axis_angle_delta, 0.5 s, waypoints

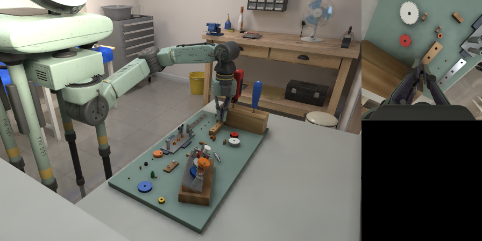R 595 327 928, 0 0 -100, -80 -60 0, 5. Base. Camera 941 -519 1384, -47 75 -47, 84 54 1

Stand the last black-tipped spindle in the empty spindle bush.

position: -0.1 -0.2 5.0; rotation: -0.17 0.27 -0.95 0.1; gripper: 0.0
